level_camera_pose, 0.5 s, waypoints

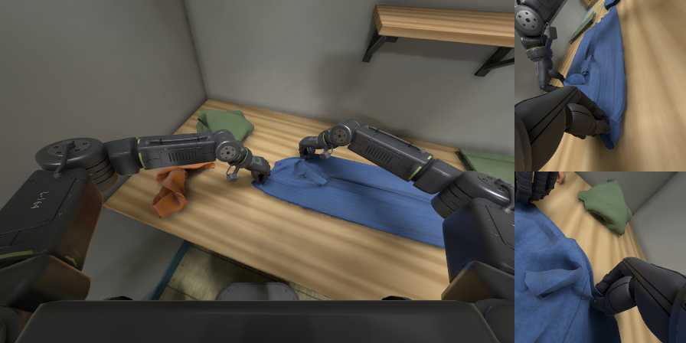R 185 504 460, 0 100 0, -71 0 70, 1, tips 12 29 105, 17 43 106, 4 42 107, -11 39 103, -23 40 92. L 11 498 343, 0 100 0, -98 0 -18, 0, tips 12 -33 106, 18 -45 106, 3 -45 106, -11 -39 103, -24 -40 92. Base. Head 0 52. Camera 519, 0 79 61, 100 0 0
R546626365500600500429500570001t500500500i500500500m500500500r500500500l500500500 L503625336500600500402500482000t500500500i500500500m500500500r500500500l500500500 B500500500 E500500

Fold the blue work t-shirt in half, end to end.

R547622366500600500429500570001t504530487i499484493m500488494r500499500 L505616335500600500402500481000t505461479i497522489m501512494
